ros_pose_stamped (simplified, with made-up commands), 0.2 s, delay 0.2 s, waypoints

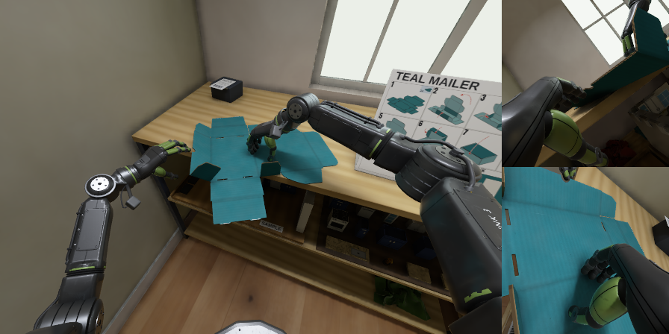R 611 -58 878, 0 1 -100, 60 80 1, 51, tips 15 13 124, 21 79 125, 4 79 125, -12 80 122, -27 81 109. L 598 213 859, 55 -53 -64, -46 45 -76, 90, tips 15 6 125, 21 -99 125, 4 -100 125, -13 -100 122, -28 -98 106. Base. Camera 102 -2 1311, 72 -3 -70, -4 -100 0
right_pose: {position: {x: 0.6110, y: -0.0584, z: 0.8776}, orientation: {x: 0.319, y: 0.948, z: 0.006, w: 0.001}}
right_gripper: {position: 0.0510}
right_thumb: {thumb_x: 0.0149, thumb_y: 0.0132, thumb_z: 0.1244}
right_index: {index_x: 0.0211, index_y: 0.0792, index_z: 0.1250}
right_middle: {middle_x: 0.0041, middle_y: 0.0792, middle_z: 0.1252}
right_ring: {ring_x: -0.0125, ring_y: 0.0799, ring_z: 0.1217}
right_little: {little_x: -0.0275, little_y: 0.0814, little_z: 0.1094}
left_pose: {position: {x: 0.5982, y: 0.2132, z: 0.8586}, orientation: {x: -0.354, y: 0.835, z: -0.387, w: 0.166}}
left_gripper: {position: 0.0905}
left_thumb: {thumb_x: 0.0146, thumb_y: 0.0060, thumb_z: 0.1246}
left_index: {index_x: 0.0208, index_y: -0.0993, index_z: 0.1253}
left_middle: {middle_x: 0.0039, middle_y: -0.0996, middle_z: 0.1251}
left_ring: {ring_x: -0.0126, ring_y: -0.0995, ring_z: 0.1217}
left_little: {little_x: -0.0278, little_y: -0.0983, little_z: 0.1055}
base: {forward: 0.0000, left: 0.0000, turn_left: 0.000}

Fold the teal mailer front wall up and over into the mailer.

right_pose: {position: {x: 0.6127, y: -0.0705, z: 0.8891}, orientation: {x: 0.320, y: 0.947, z: 0.010, w: 0.001}}
right_gripper: {position: 0.0463}
right_thumb: {thumb_x: 0.0149, thumb_y: 0.0183, thumb_z: 0.1246}
right_index: {index_x: 0.0211, index_y: 0.0794, index_z: 0.1250}
right_middle: {middle_x: 0.0041, middle_y: 0.0796, middle_z: 0.1245}
right_ring: {ring_x: -0.0125, ring_y: 0.0801, ring_z: 0.1217}
right_little: {little_x: -0.0274, little_y: 0.0815, little_z: 0.1094}
left_pose: {position: {x: 0.5992, y: 0.2286, z: 0.8494}, orientation: {x: -0.353, y: 0.833, z: -0.393, w: 0.167}}
left_gripper: {position: 0.0807}
left_thumb: {thumb_x: 0.0147, thumb_y: 0.0009, thumb_z: 0.1247}
left_index: {index_x: 0.0208, index_y: -0.0943, index_z: 0.1253}
left_middle: {middle_x: 0.0039, middle_y: -0.0945, middle_z: 0.1251}
left_ring: {ring_x: -0.0126, ring_y: -0.0945, ring_z: 0.1217}
left_little: {little_x: -0.0278, little_y: -0.0963, little_z: 0.1065}
base: {forward: -0.0003, left: -0.0005, turn_left: 0.001}
